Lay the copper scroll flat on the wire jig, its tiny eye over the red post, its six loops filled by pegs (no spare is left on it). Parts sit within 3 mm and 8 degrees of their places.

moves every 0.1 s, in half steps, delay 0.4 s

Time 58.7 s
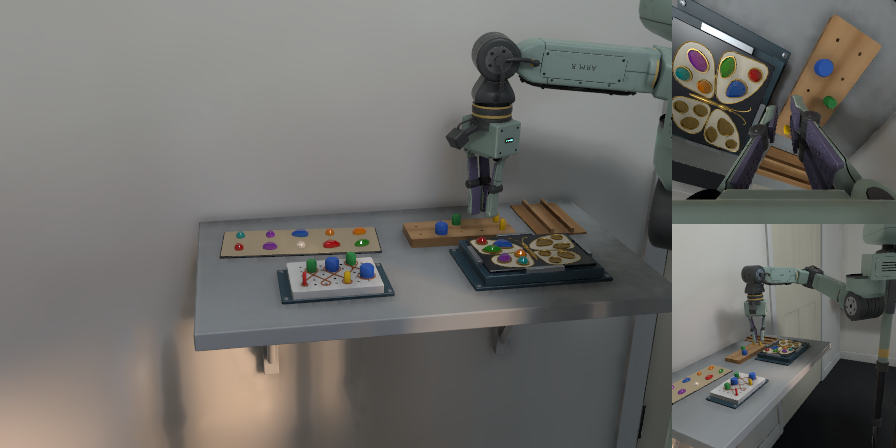C522 R562618559500600500445500584015e649567546

hold
hold
R500500500
hold
R500502500
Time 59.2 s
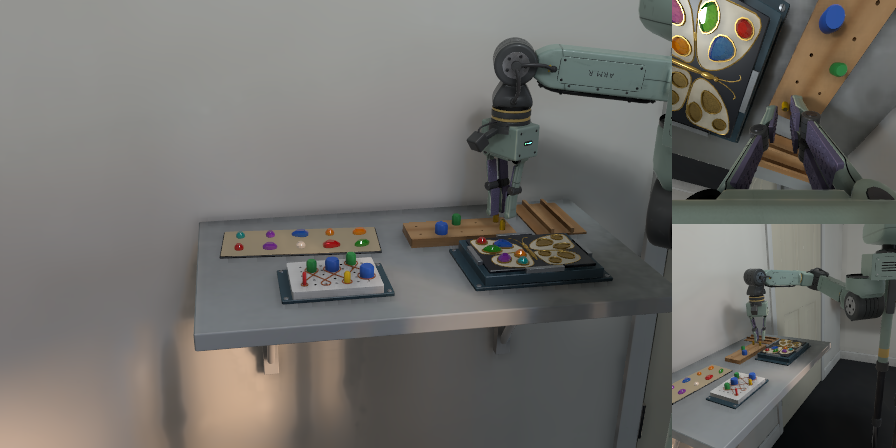C522 R570621565500600500445500584015e657570543

R500508500
R500514500
R500520500
R500520500
R500518500
R500512500
R500508500
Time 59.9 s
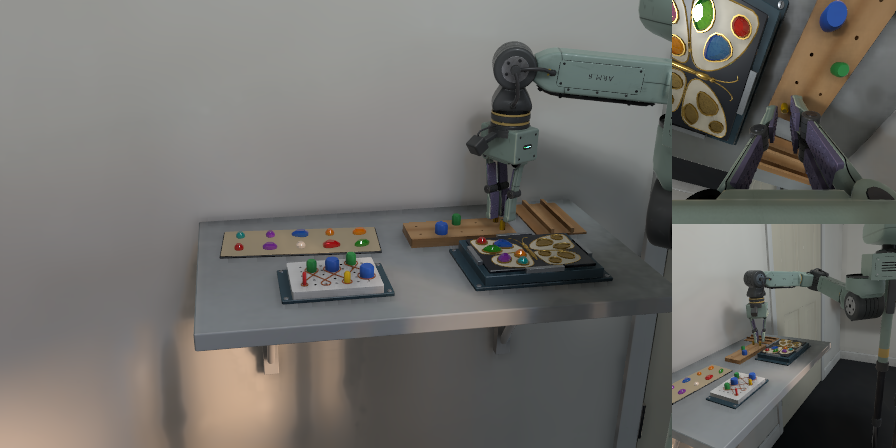C522 R570623565500600500445500584015e657571543

R500506500
hold
hold
R500500500500500500492
hold
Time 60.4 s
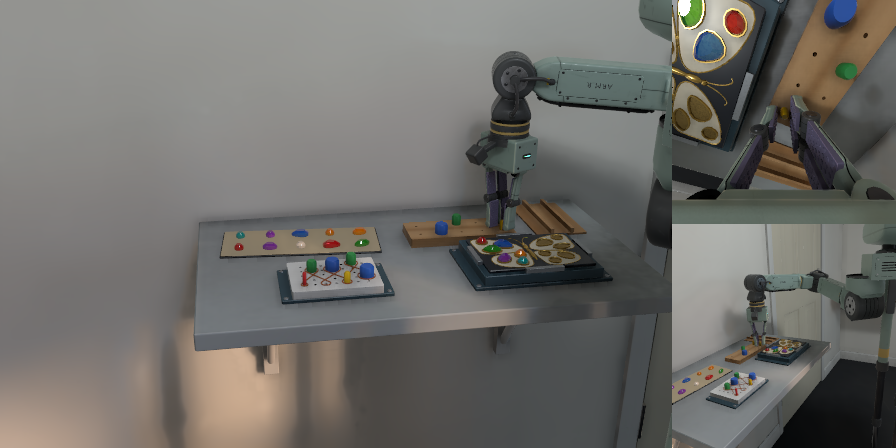C522 R570627565500600500445500584015e657573543

hold
hold
R500498500
R500492500
R500486500
R500474498
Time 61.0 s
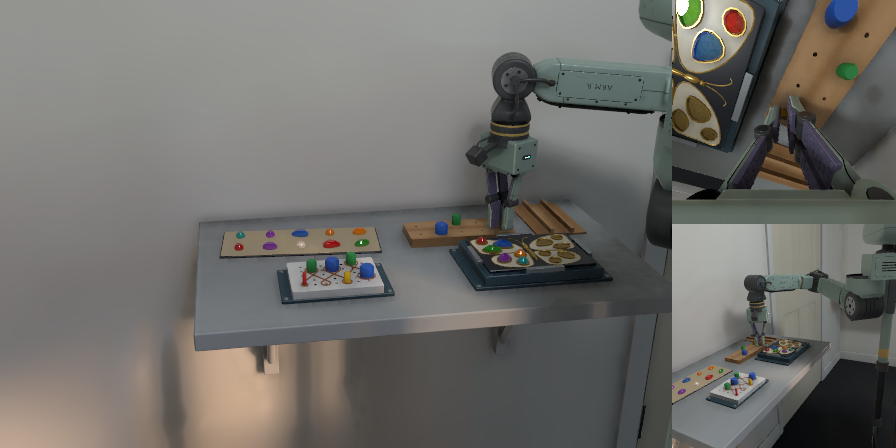C522 R570627565500600500445500584008e657573543

R496464496
R481460487
R462464473
R441472458
R428480451
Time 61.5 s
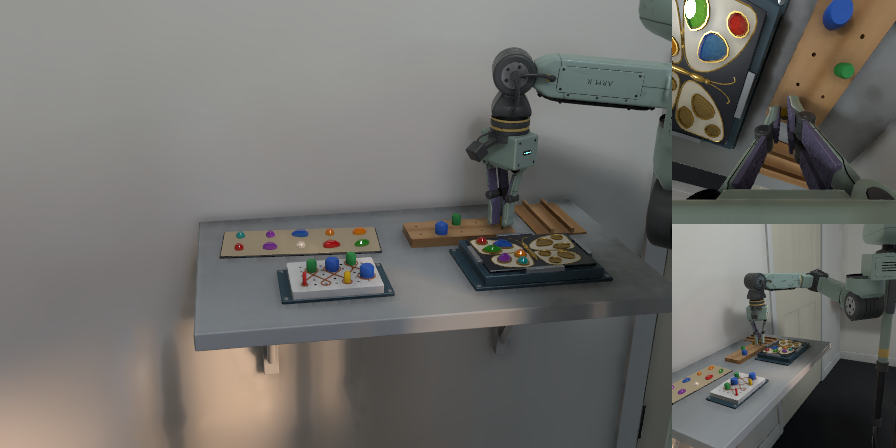C522 R570624565500600500445500584007e657572543

R417484442
R411488439
R409492437
R407494435
R411496437
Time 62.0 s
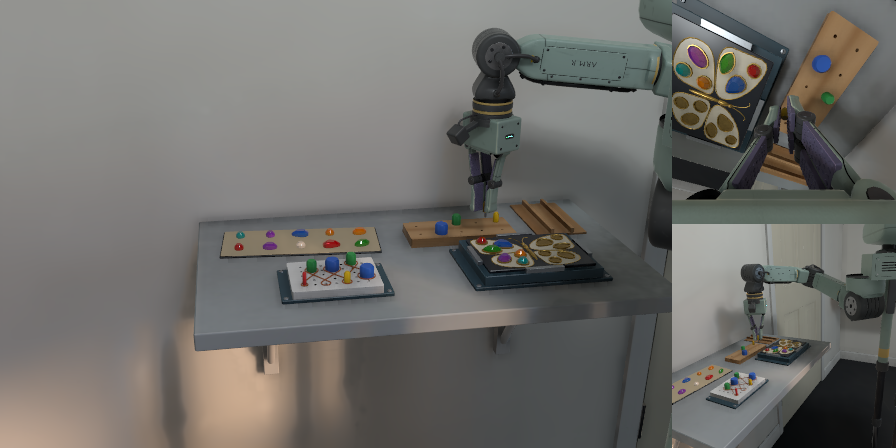C522 R559616557500600500445500584007e648566547

R409498435
R409502437
R407502437
R409504437
R409506437
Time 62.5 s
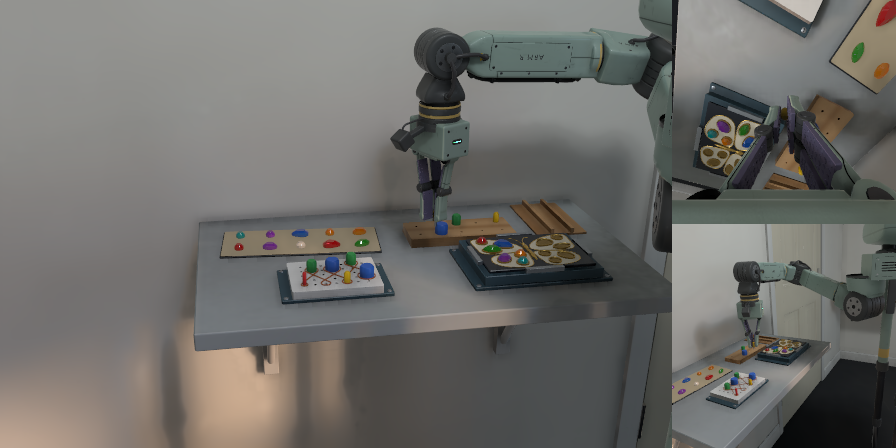C522 R536614541501600500445500584007e624560553

R415510442
R422512446
R432516453
R443520458
R460526473
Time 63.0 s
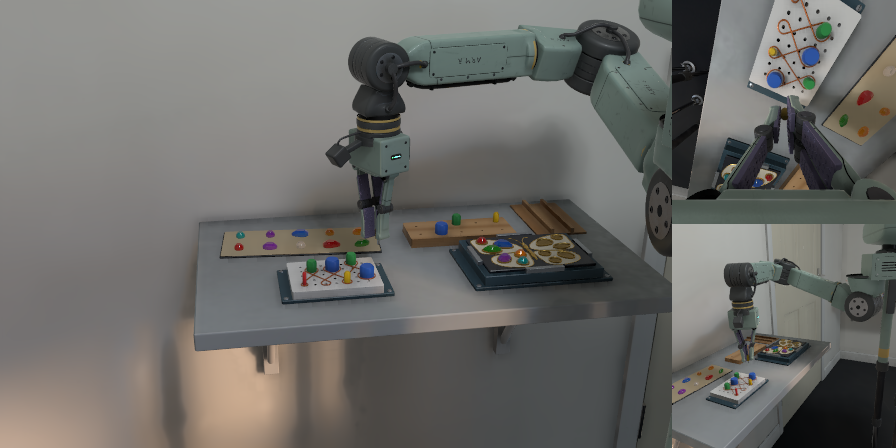C522 R512615524501600500445501584007e597557553

R477528484
R489526493
R498518498500500502500
hold
hold
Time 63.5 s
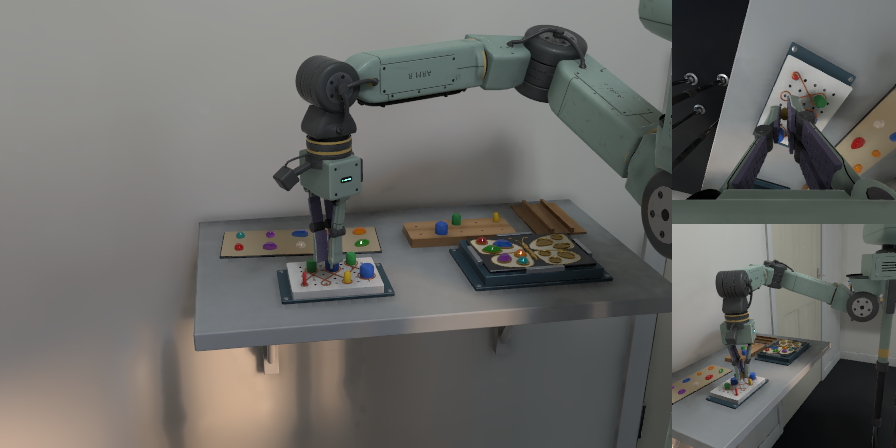C522 R496619513501600500445500584007e578558548

R500500500
hold
hold
R500502500
R500506500
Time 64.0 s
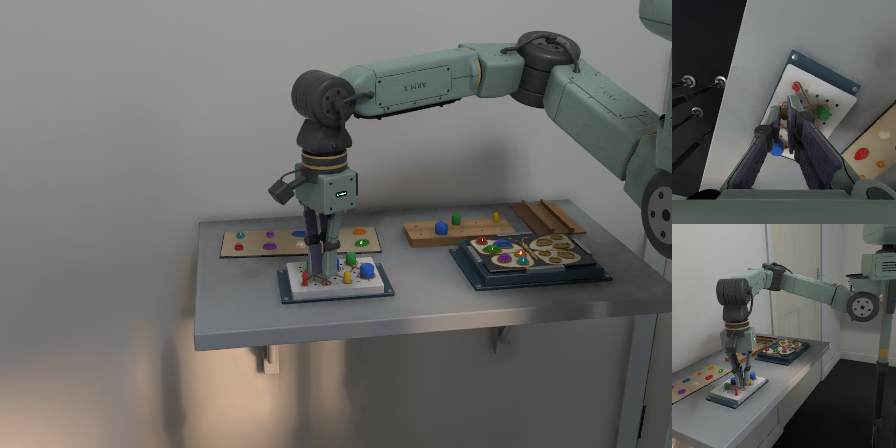C522 R494623512500600500445500584007e577560549

R500508500
R500508500
R500508500
R500508500
R500508500
R500508500
R500506500
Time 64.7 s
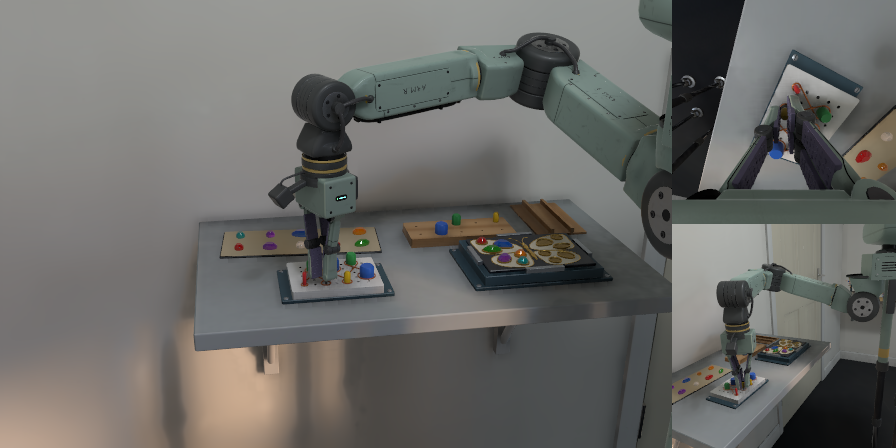C522 R494625512500600500445500584007e577561549

R500504500
hold
hold
R500502500500500500514
hold
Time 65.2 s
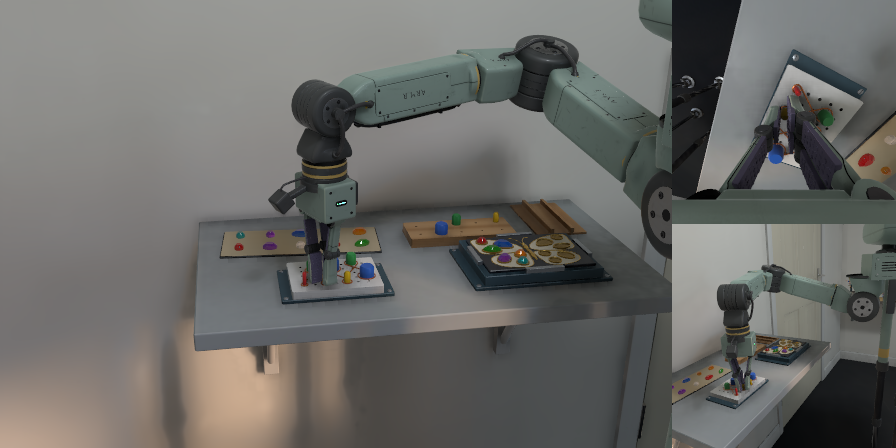C522 R494627512500600500445500584007e577561549

hold
hold
hold
hold
R500500500
R500492500
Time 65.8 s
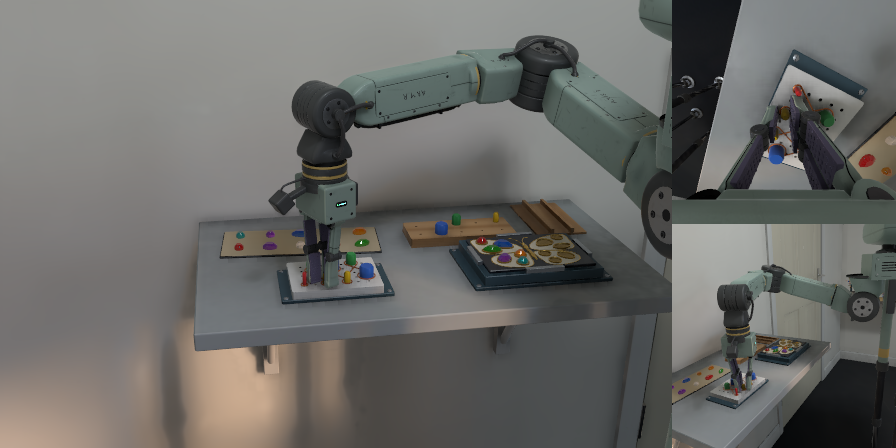C522 R494627512500600500445500584018e577562549

R500482500e500500500
R500464502
R500450502500500500540
R503432508500500500540
R503424514500500500540
R505430516500500500540
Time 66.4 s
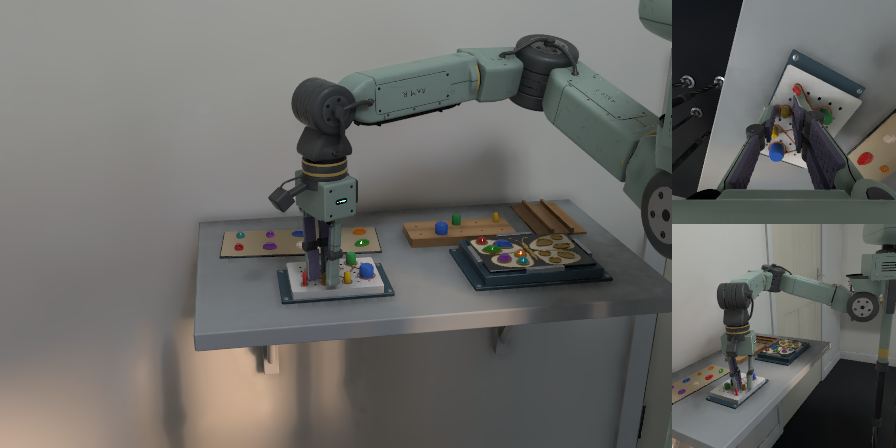C522 R494625512500600500445500584021e577561549

R505440514500500500540
R503452512500500500540
R503462510500500498540
R500474506500500498540
R500484502500500500540
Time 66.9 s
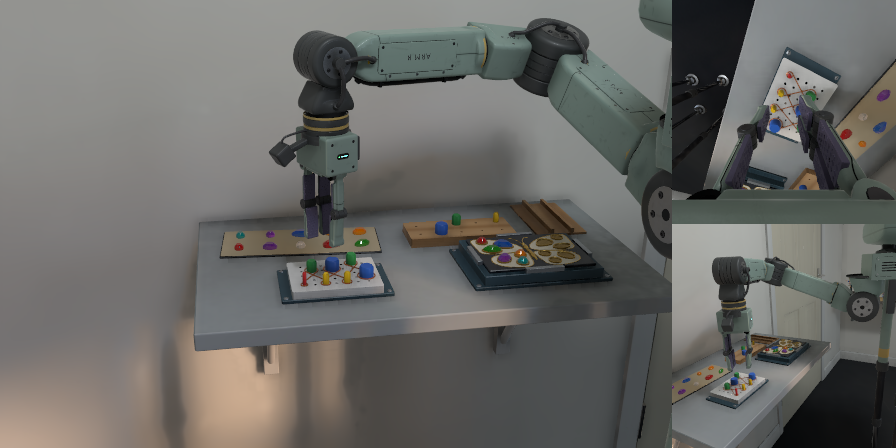C522 R495609514500600500445500584040e579555547

R500492500500500500540
R500496500500500500536
hold
hold
hold
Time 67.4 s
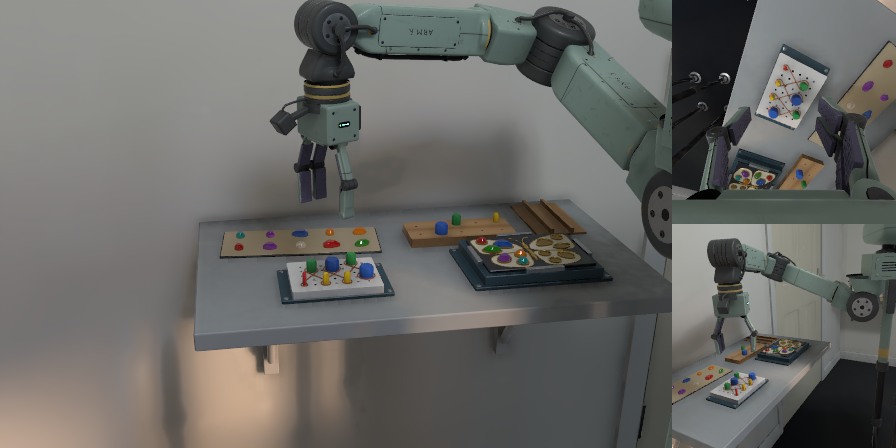C522 R496600516500600500445500584084e580551546

hold
hold
hold
hold
hold
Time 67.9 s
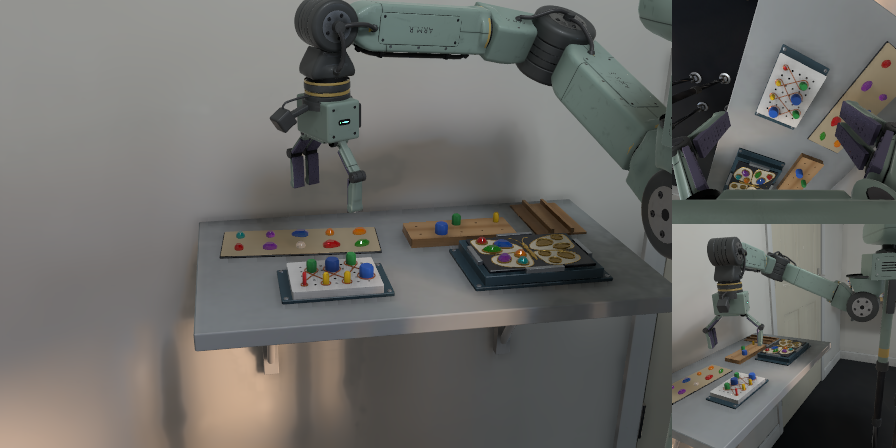C522 R496599516500600500445500584120e580551546

hold
hold
hold
hold
hold
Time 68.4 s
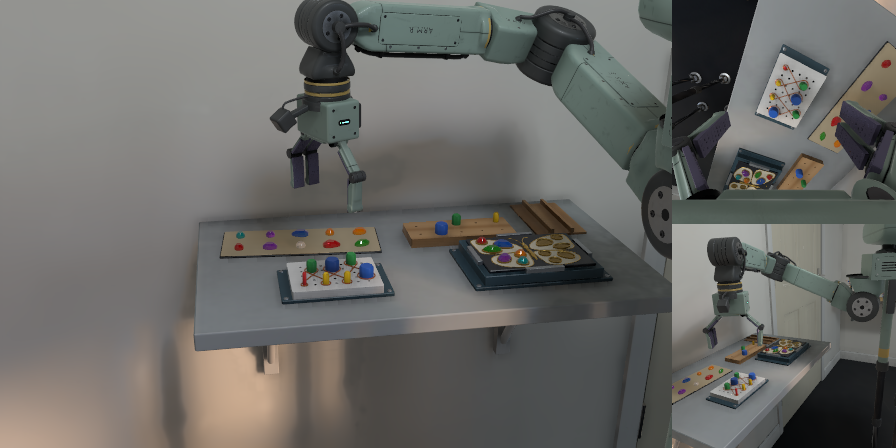C522 R496599516500600500445500584120e580551546

hold
hold
hold
hold
hold
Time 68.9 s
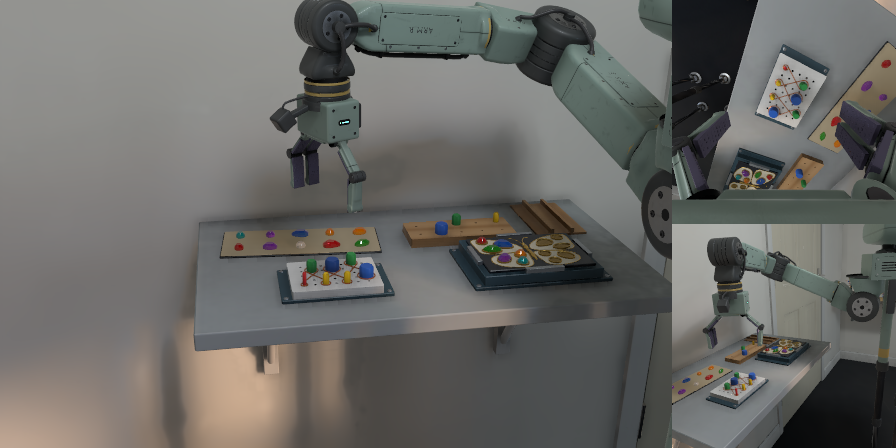C522 R496599516500600500445500584120e580551546

done
